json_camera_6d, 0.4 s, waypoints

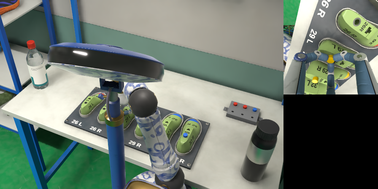R -90 93 1538, 0 77 64, 43 -58 69, 14, tips 0 -15 132, 12 8 132, -13 8 132. Base. Camera 1156, 1 -76 -65
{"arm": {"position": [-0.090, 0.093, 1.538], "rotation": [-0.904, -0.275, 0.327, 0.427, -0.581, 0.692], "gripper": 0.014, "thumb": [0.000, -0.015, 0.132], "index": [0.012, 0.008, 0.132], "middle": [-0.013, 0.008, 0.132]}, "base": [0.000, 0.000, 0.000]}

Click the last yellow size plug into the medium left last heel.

{"arm": {"position": [-0.090, 0.096, 1.540], "rotation": [-0.904, -0.275, 0.327, 0.428, -0.582, 0.692], "gripper": 0.000, "thumb": [0.000, -0.002, 0.123], "index": [-0.005, -0.001, 0.118], "middle": [0.006, -0.002, 0.117]}, "base": [0.000, 0.000, 0.000]}
